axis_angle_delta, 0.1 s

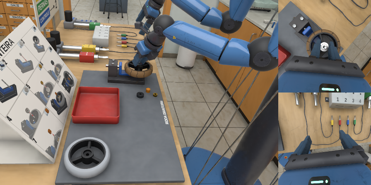R 474 -430 162, 40 -22 -89, 10 -96 28, 94. L 501 -164 101, 26 -44 -86, -86 -52 0, 28. Camera 617 651 532, -13 -80 -59, -99 9 10

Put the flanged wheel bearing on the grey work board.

right position: 0.0 0.0 0.0
left position: 0.0 0.0 1.6; rotation: 0.16 -0.98 0.13 0.1; gripper: 0.0
